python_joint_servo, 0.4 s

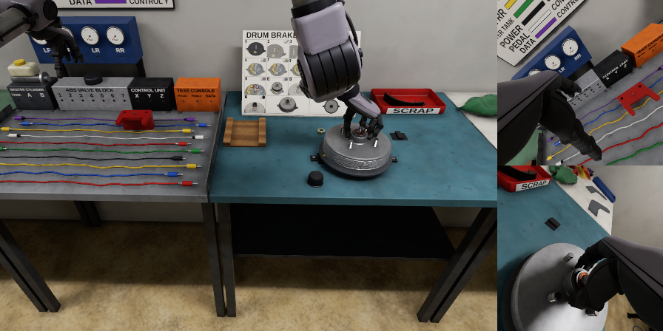R joints -18 21 82 -17 -71 101, 247 -522 93, -7 1 -100, -1 -100 -1, 44, tips 11 15 124, 23 73 125, 5 76 126, -12 43 56, -28 40 51. L joints -28 20 129 9 -62 14, 335 328 260, 0 0 -100, -100 0 0, 96, tips 15 12 123, 26 -105 124, 5 -106 125, -16 -106 122, -40 -102 103. Torso joints 746. Base. Camera -586 -227 635, 78 3 -63, 3 -100 -1
right.servo_j([-0.318, 0.359, 1.431, -0.299, -1.247, 1.768])
right.gripper.move(0.044)
right.move_thumb(0.011, 0.015, 0.124)
right.move_index(0.023, 0.073, 0.125)
right.move_middle(0.005, 0.076, 0.126)
right.move_ring(-0.012, 0.043, 0.056)
right.move_little(-0.028, 0.040, 0.051)
left.servo_j([-0.491, 0.343, 2.244, 0.160, -1.090, 0.239])
left.gripper.move(0.096)
left.move_thumb(0.015, 0.012, 0.123)
left.move_index(0.026, -0.105, 0.124)
left.move_middle(0.005, -0.106, 0.125)
left.move_ring(-0.016, -0.106, 0.122)
left.move_little(-0.040, -0.102, 0.103)
torso.move(0.746)
base.move(0.000, 0.000, 0.000)

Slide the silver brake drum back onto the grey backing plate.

right.servo_j([-0.336, 0.375, 1.487, -0.279, -1.288, 1.760])
right.gripper.move(0.060)
right.move_thumb(0.014, 0.009, 0.123)
right.move_index(0.024, 0.084, 0.125)
right.move_middle(0.005, 0.086, 0.125)
right.move_ring(-0.012, 0.040, 0.063)
right.move_little(-0.027, 0.038, 0.057)
left.servo_j([-0.491, 0.343, 2.245, 0.160, -1.091, 0.239])
